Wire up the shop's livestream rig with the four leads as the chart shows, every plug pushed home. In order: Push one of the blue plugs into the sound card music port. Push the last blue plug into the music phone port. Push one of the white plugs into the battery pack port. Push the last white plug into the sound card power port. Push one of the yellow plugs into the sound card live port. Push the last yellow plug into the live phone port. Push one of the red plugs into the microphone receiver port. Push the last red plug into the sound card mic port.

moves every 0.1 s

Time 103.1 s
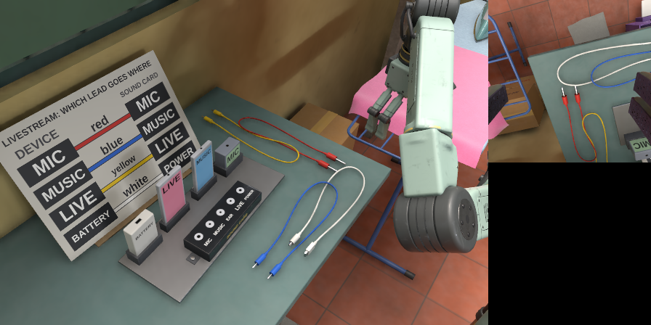C545 R580643429500600500422500437120e571626351

hold
B502497500
B505490500
B510481500
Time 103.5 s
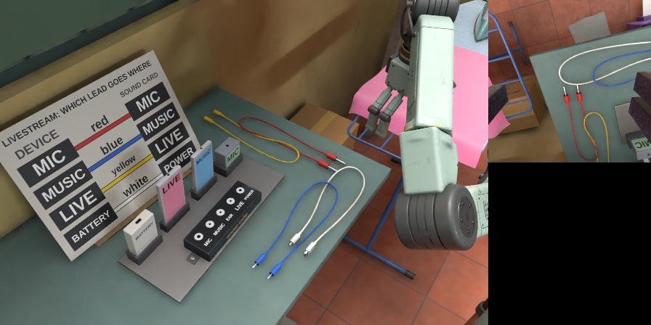C545 R581643431500600500422500437120e572626352

B515472500
B519467500
B520465501
B519466501
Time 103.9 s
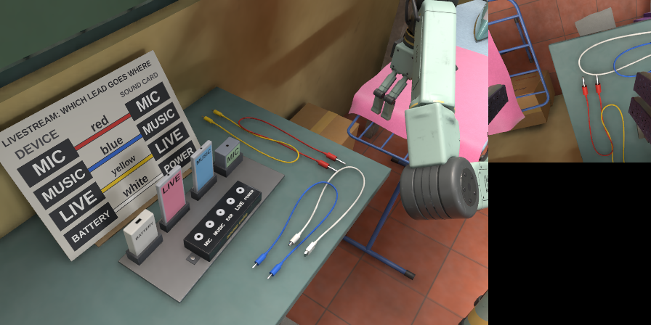C545 R587643446500600500422500437120e577626366

B516469500
B513476500
B508486500
hold
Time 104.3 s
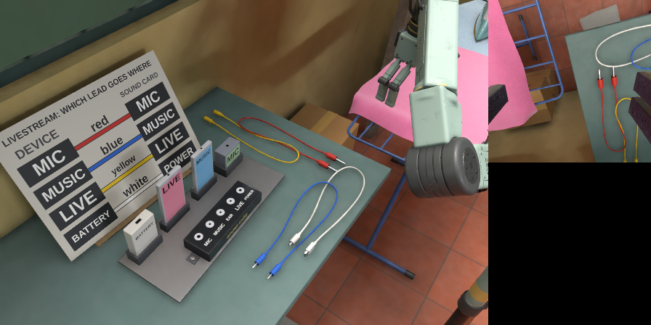C545 R591643456500600500422500437120e582626377

hold
hold
hold
hold
hold
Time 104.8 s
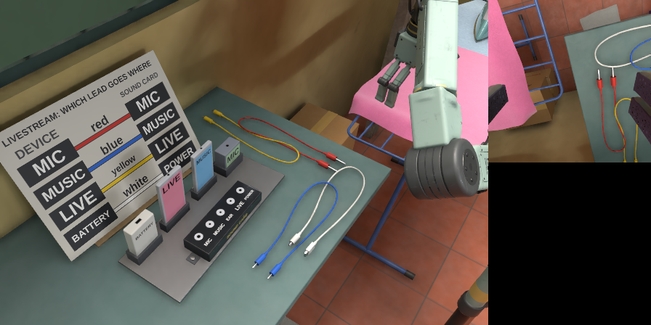C545 R590643455500600500422500437120e582626376

R496500497502494500460
R492501492504486499460e511503483
R483504484505479499460e522503471
R475507477505475499460e531503464
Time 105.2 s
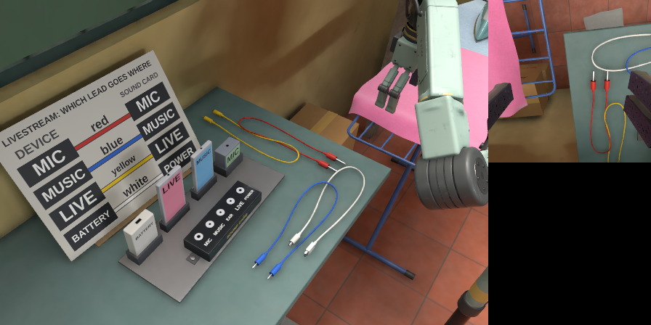C545 R587644452500600505434504425108e586627370

R468509471505474499460e532507464
R466509469505474499460e526512469
R466510468504475499460e523512475
R465511467502475499460e526505478
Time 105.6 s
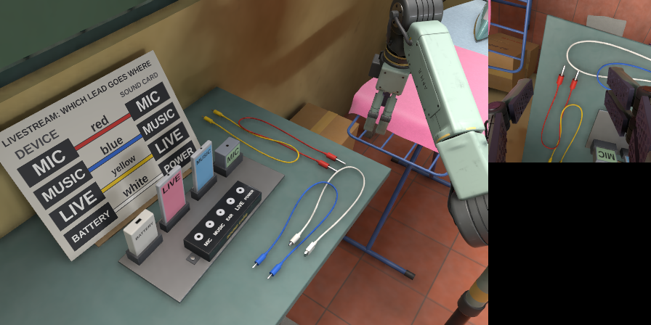C545 R573648439499599512467511406072e598631357

R464511466501475499460e526501482
R463511467501475499500e525495487
R463512466500475499500e519497490
R463512465500476499500e511502493
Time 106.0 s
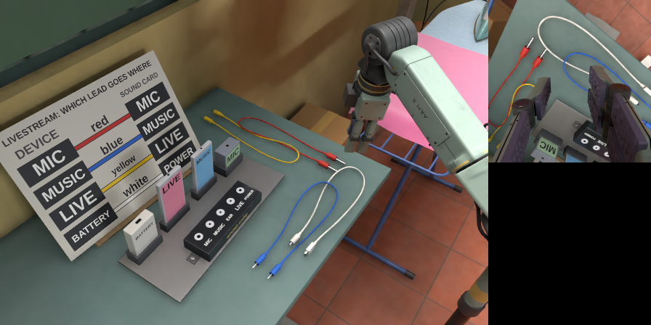C545 R560652427498599513498513401040e608630351

R462513465499476499500e502509495
R462514466498477499500
R462514466498477499500
R462514465497477498500
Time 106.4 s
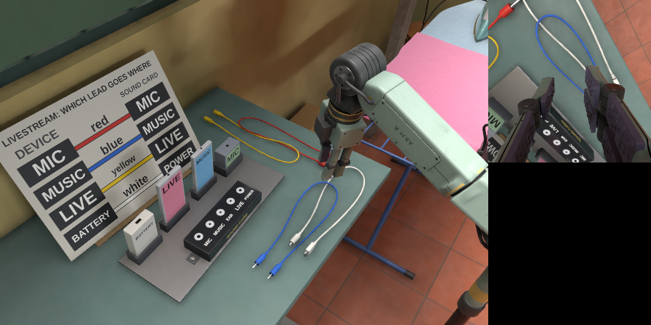C545 R543658410497599510535511407032e608633350

R462515465497477498500
R463515466496479498500
R463516466496479498500
R463517467495480498500e488492511
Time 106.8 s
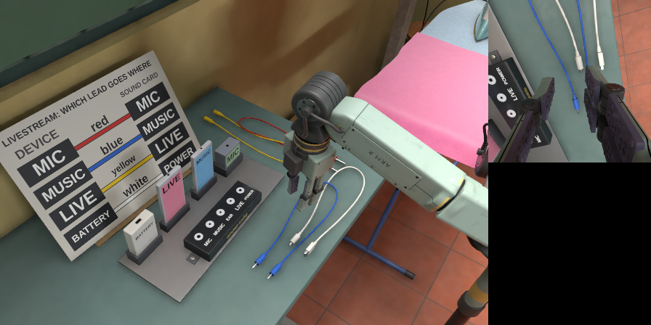C545 R528665395499600506563505423032e604634352

R462521467495482499500e486494512
R464522468496486499500e484501511
R473522476498492500500e486508506
R483518486
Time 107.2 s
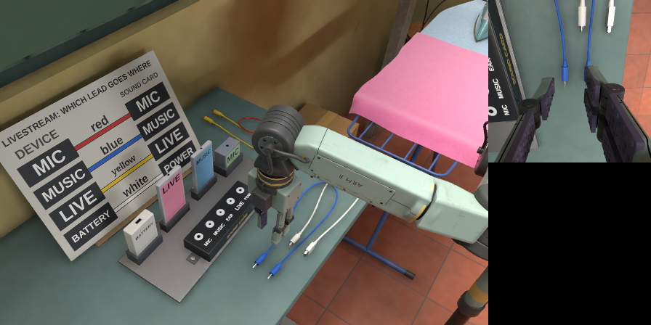C545 R515673383501600501577500437032e597634356

R491511494
hold
hold
hold
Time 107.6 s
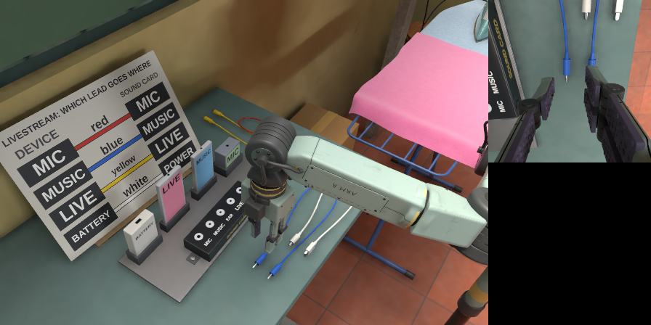C545 R511677380500600501578500437032e596636356

hold
hold
R501515503500501500495
R501530505
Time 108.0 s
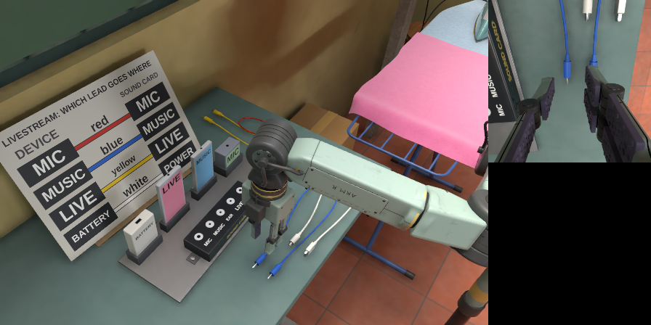C545 R512681381500600500577500437031e596637355

R501538506499501500500
R501536506499501500500
R501529504
R500520501
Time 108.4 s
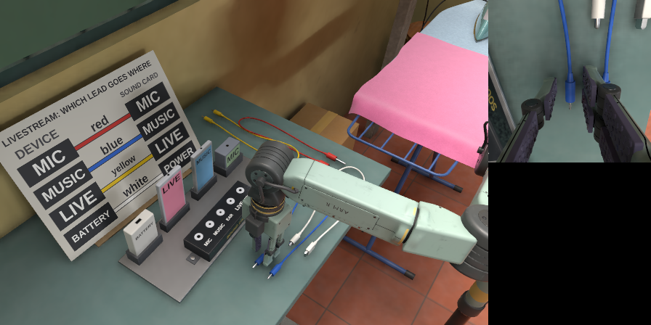C545 R512693383500600499577499436027e596643353

R500514499
R500509499
hold
hold
R500502500
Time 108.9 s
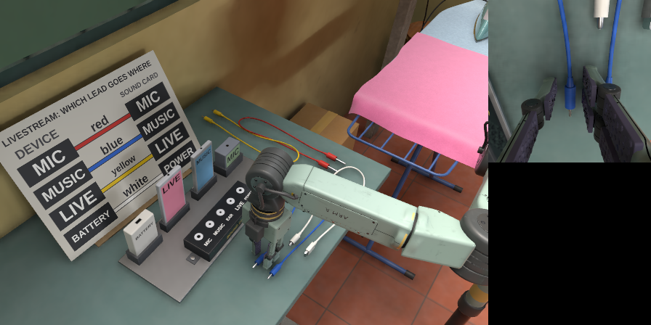C545 R512697383500600500577500436027e597645352

R500501500500500500490
R500501500500500500490
R500501500500500500474
R500500500
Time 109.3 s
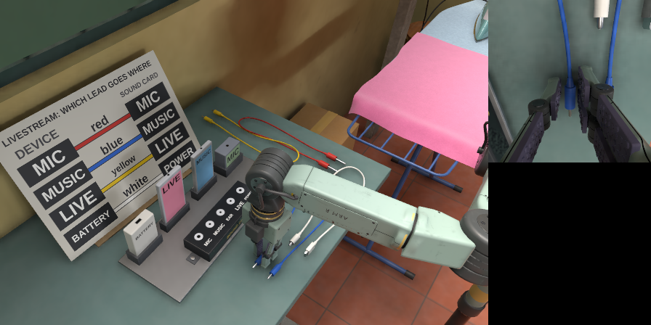C545 R512697383500600500577500436016e597645352

hold
hold
hold
hold
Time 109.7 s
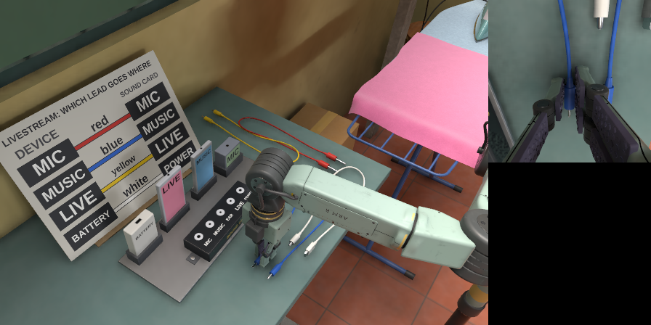C545 R512697383500600500577500436011e597645352

hold
hold
Re498504500
Re497511499
Re496518498
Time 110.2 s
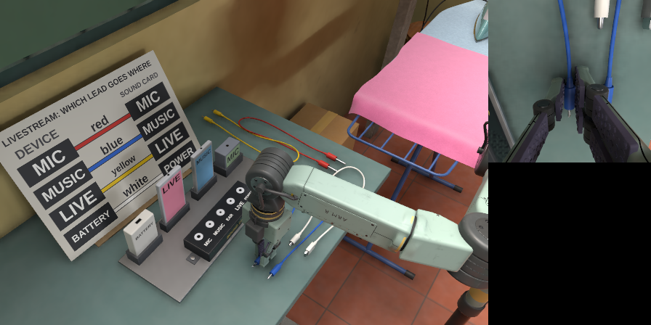C545 R512697383500600500577500436010e596647352

R500497500
R498486501502498500500
R494475503507495500500
R490472505516490500500
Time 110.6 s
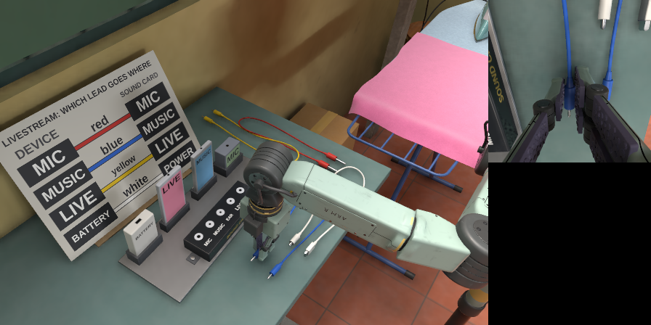C545 R511691383500600504579503439010e595648352

R487477507524485500500
R486481507528482500500
R486484508528482500500
R485487508528482500500
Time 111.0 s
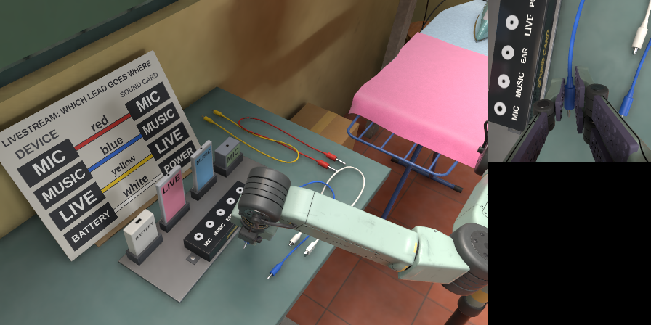C545 R505682387493590543592523467010e594654352

R485489507528481500500
R485491507529481501500
R485491507528482501500
R485493507528482500500
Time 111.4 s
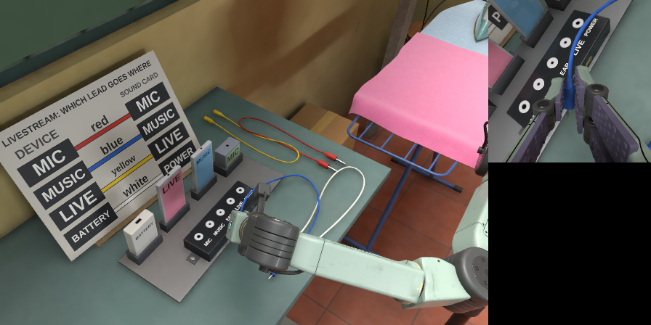C545 R498678389477566571595530503010e597665349

R484494507528482500500e513542495
R484495507528481501500e515547496
R485496506528482501500e517547498
R486498506527482500500
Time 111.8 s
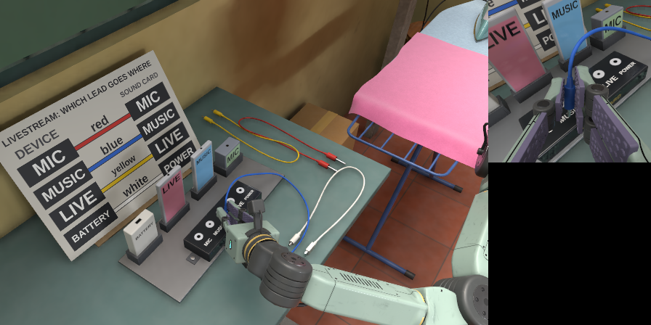C545 R492676392456534583590521539010e602683348

R485501506527482500500
R486503506526483501500
R487506506524485501500e514550515
R489511505518489501500e508541516
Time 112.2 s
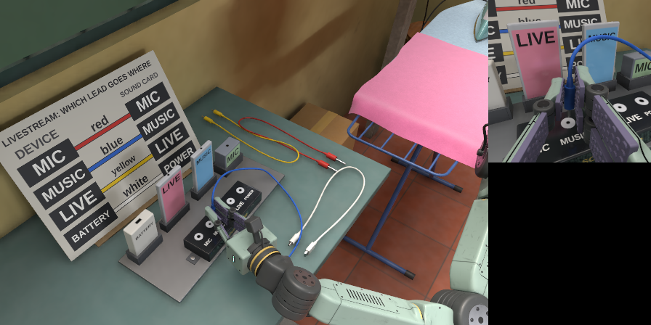C545 R486677394437505578578504563010e609702351

R492512504510493500500e504526512
R496509502504497500500e502512506
hold
hold
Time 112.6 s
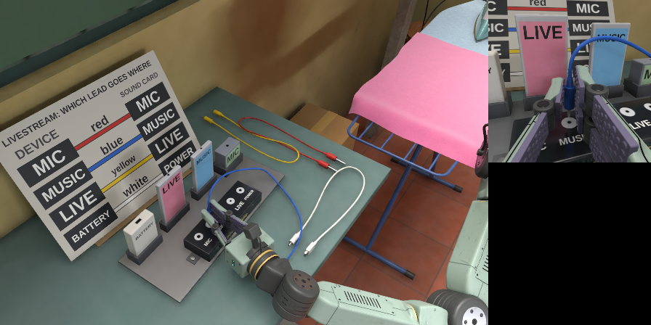C545 R484680395434500575575500566010e610709354

hold
R500502500501500499500
R500505500502500498500
R500506499
R500506500
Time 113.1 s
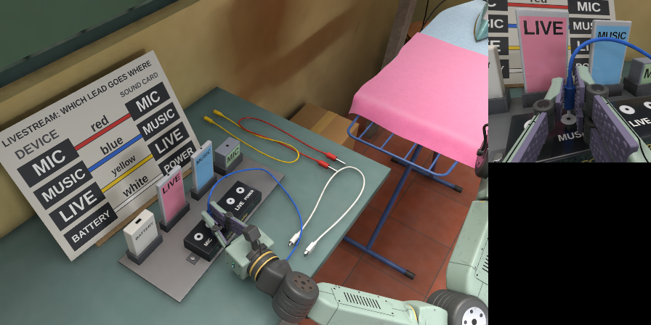C545 R484681395434500575575498566010e610710355

R500507500
R500508500
R500509500499500499500
R500512500
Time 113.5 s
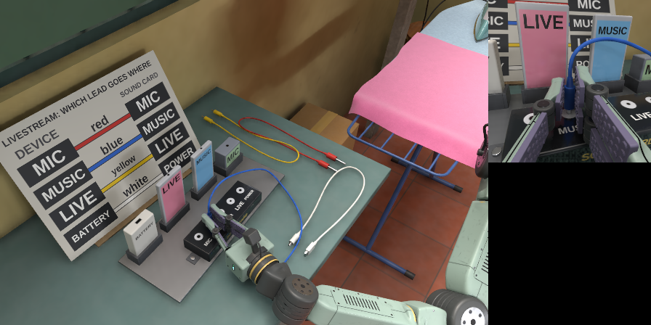C545 R484684395434500575575498566010e611712355

R500512500
R500514501498500498500
R499513501
hold
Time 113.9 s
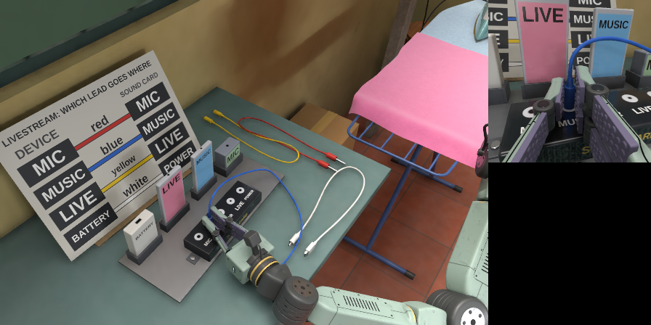C545 R484686395434500575575498566010e611712356

hold
R500505500499501498500
R500501500500501499514
R500500500
hold
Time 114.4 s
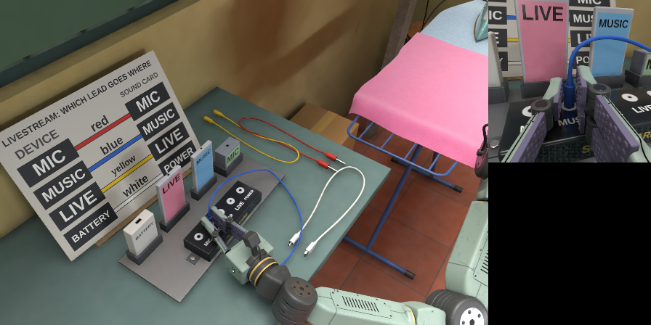C545 R484686395434500575575497566017e611713356

hold
hold
hold
R500500500500500500503
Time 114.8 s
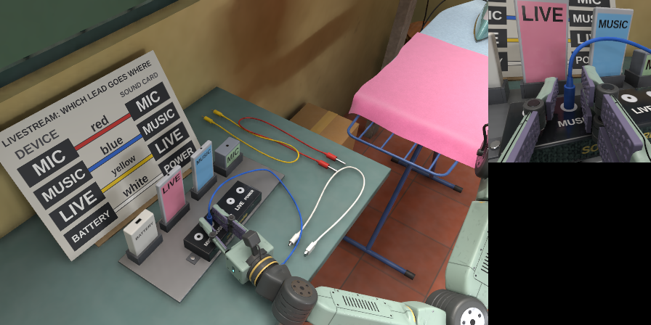C545 R484686395434500575575498566025e611712356

R503499497
R506497493500500500506e504504501
R511489488e503507503
R514482487498501500500e501505503
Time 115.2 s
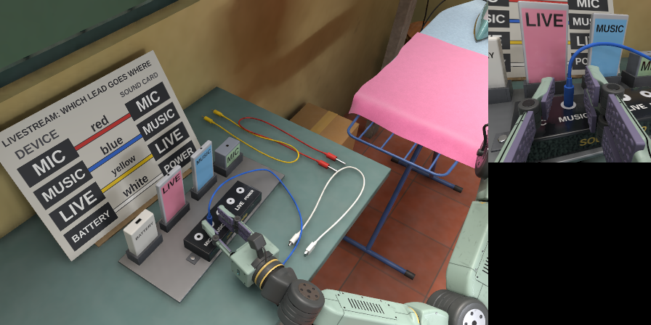C545 R487684392434500575575497566032e612714356

R519479484491506500500e497491496
R522481484484511500500e491476489
R521486486479514500500e488464485
R519491490476516500500
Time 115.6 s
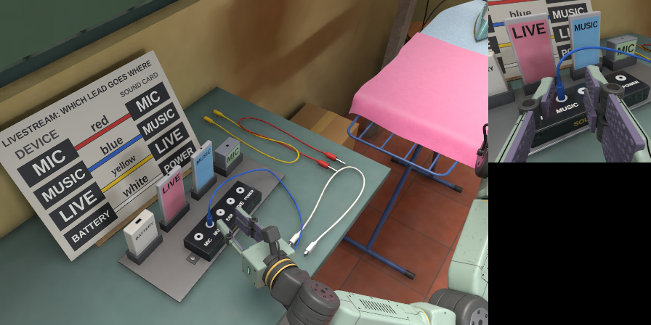C545 R496676386446519582584512552032e610706353

R518494492475516500500
R517497493475517500500
R516498493474517500500
R515500493474516499500
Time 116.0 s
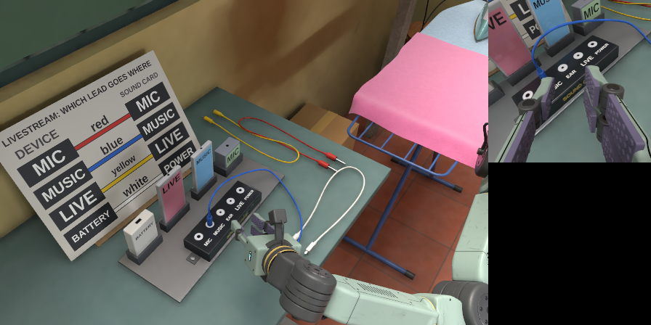C545 R503675383464546581593525528032e604688348

R515501493474516499500
R515502494474517500500
R515502494474517500500
R514503494474517499500e497457499
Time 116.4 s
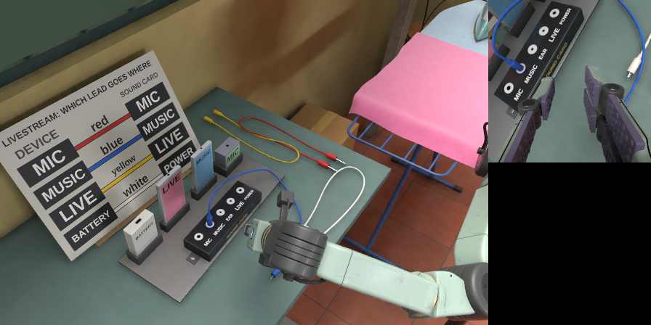C545 R510675380483576562596528491032e600672347

R513504494474517499500e504449498
R513505494474517500500e507449499
R513507494474517500500e507454502
R512508495474517500500e505460504
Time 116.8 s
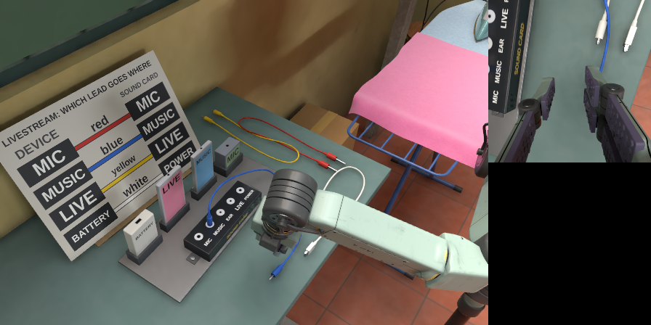C545 R515678378496595532589518459032e602652347

R511510495474516500500e505462506
R510513495475516500500e504469506
R509514496482511500500
R506515498489507500500
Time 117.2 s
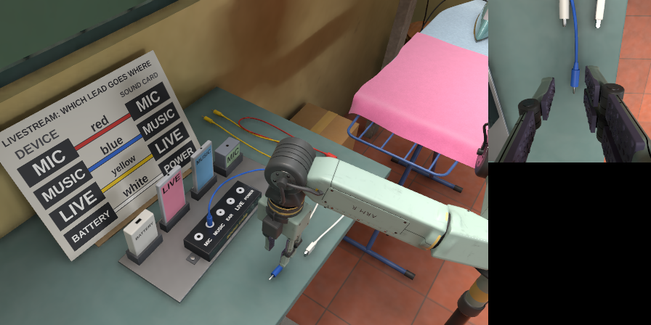C545 R519684376500600502579502439032e604640349

R503510498
R500504500
hold
hold
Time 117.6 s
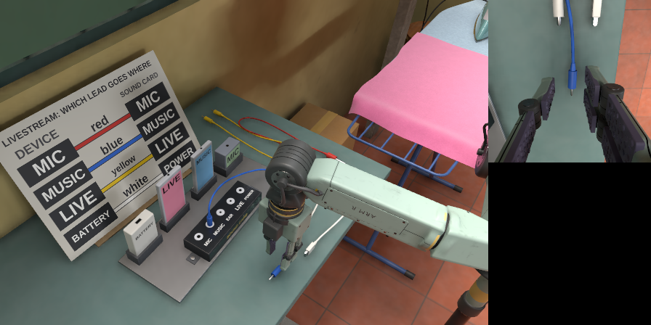C545 R519685376500600500578500438032e604641349

R502512500500502499495
R504523499500504499500
R503526499
R501520500
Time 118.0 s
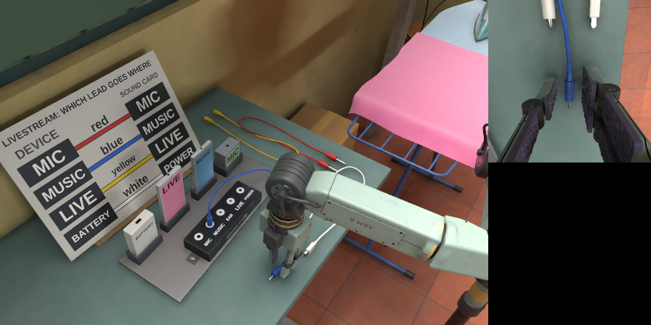C545 R520693375501600500576500435027e605644347

R500514501
R500509500500500500473
R500504500
hold
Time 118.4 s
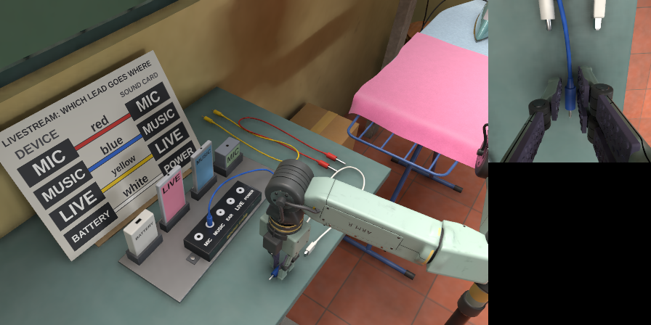C545 R520697376500600500576500435013e605646347

hold
hold
hold
hold
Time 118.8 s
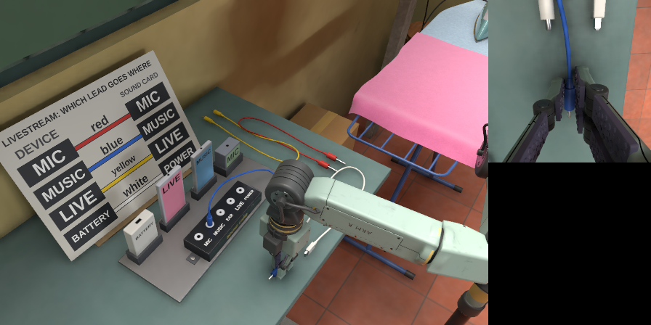C545 R521697376500600500576500435010e605646347

hold
R497488502501500500500
R494475505504499501500
R489464512512496502500
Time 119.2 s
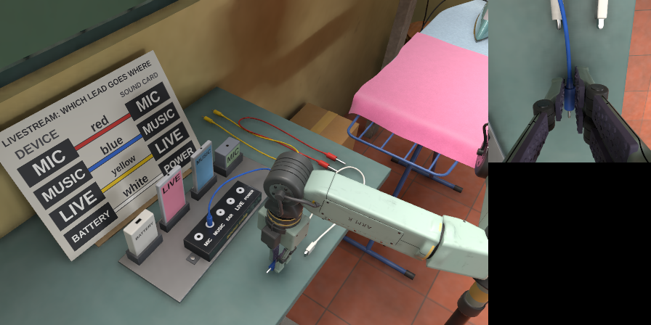C545 R519690377500600504577503436010e604645348

R485464518520493503500
R482465521526491503500
R481469522527491503500
R480471523528490502500
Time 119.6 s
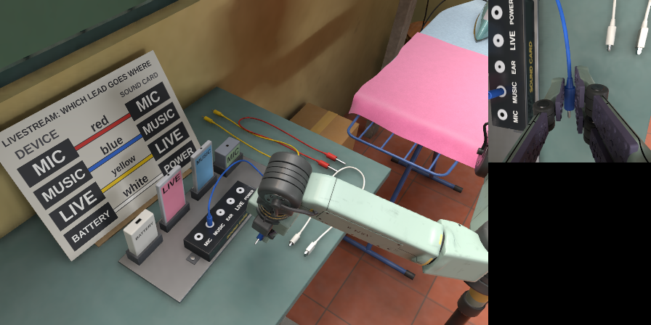C545 R512677385494594534583524449010e601647349

R480473523528489501500
R480475523528488500500
R480476524528487499500
R480478524527488497500
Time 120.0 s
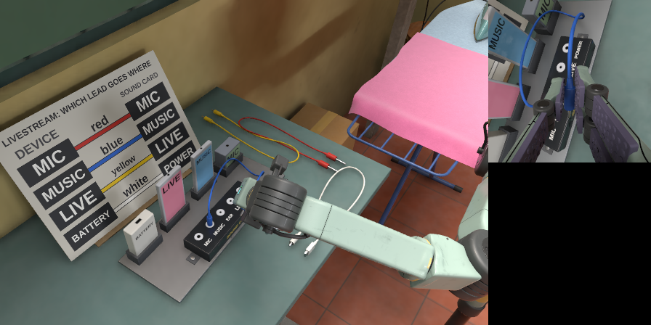C545 R504666394485574566589539476010e597655350

R480479524528488496500
R479481524527487495500
R479482524527487494500
R480483525526487494500
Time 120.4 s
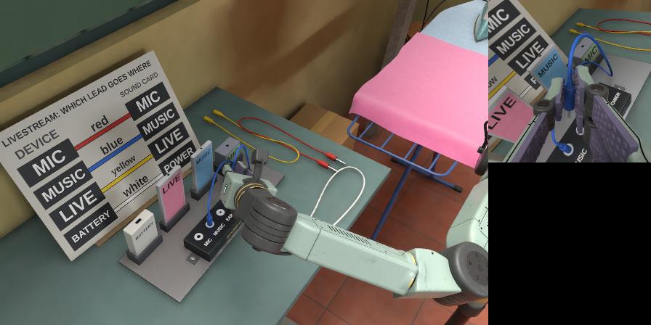C545 R494657406474542587593534511010e594664351

R480485525526487493500e501526500
R479486526526488492500
R478489527526488491500
R478494528524489490500
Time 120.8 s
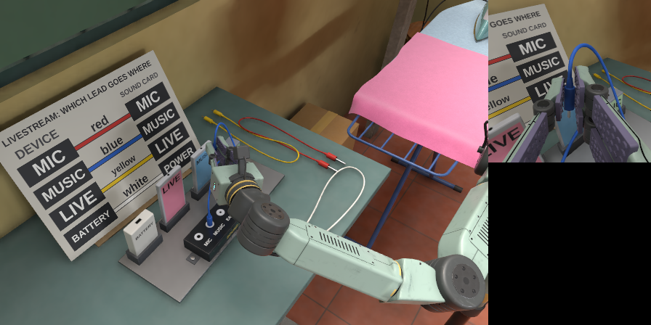C545 R486652415463516592592517534010e593675353

R479497529522490491500
R483502528514493494500
R487507524
R493506514502499500500
